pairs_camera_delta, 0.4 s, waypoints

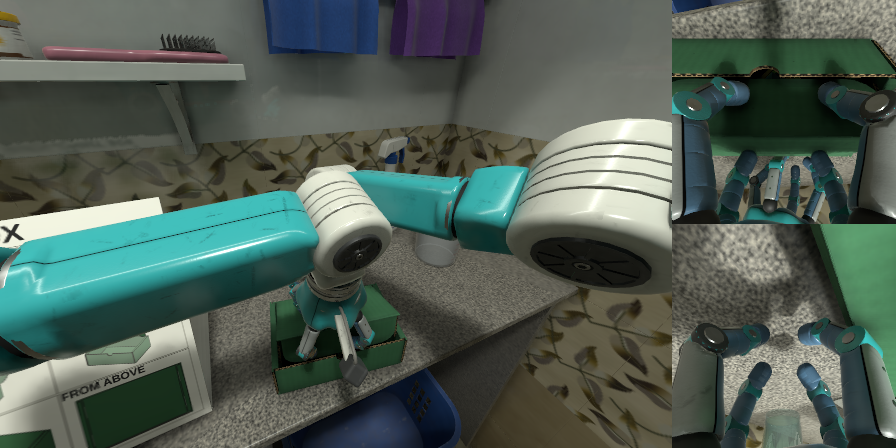R -56 116 507, -24 81 54, -84 10 -53, 35, tips 0 -24 123, 23 0 123, 0 24 123, -24 0 124. L -11 147 368, -6 69 72, -52 59 -61, 70, tips 0 42 123, 42 0 123, 0 -42 123, -42 0 123. Base. Head -12 30. Camera 401, 0 -87 -50

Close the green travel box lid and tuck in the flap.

R: position x=+0 y=+1 z=+0 rotation rx=+0.0 ry=+0.0 rz=+0.1 grip=-1 thumb thumb_x=+0 thumb_y=+0 thumb_z=+0 index index_x=+3 index_y=+0 index_z=+1 middle middle_x=+0 middle_y=+0 middle_z=+0 ring ring_x=+0 ring_y=+0 ring_z=+0 | L: position x=+0 y=+3 z=+0 rotation rx=-3.2 ry=+0.3 rz=-0.4 grip=-2 thumb thumb_x=+0 thumb_y=-2 thumb_z=+0 index index_x=+0 index_y=+0 index_z=+1 middle middle_x=+0 middle_y=+1 middle_z=+0 ring ring_x=+1 ring_y=+0 ring_z=+1 | base forward=+0 left=+0 turn_left=+0.0
